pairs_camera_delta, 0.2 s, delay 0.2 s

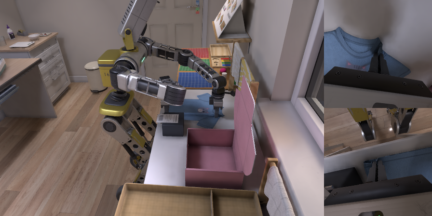R 29 32 1392, 6 84 54, 13 -55 83, 4. L 313 40 1351, 6 84 55, -13 55 -83, 4. Base. Camera 810, -6 -83 -55

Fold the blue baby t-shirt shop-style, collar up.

R: position x=-4 y=-24 z=-18 rotation rx=-1.5 ry=-0.3 rz=+0.7 grip=-1 | L: position x=-2 y=-24 z=-18 rotation rx=-1.8 ry=+0.1 rz=+0.0 grip=-2 | base forward=+0 left=+0 turn_left=+0.0
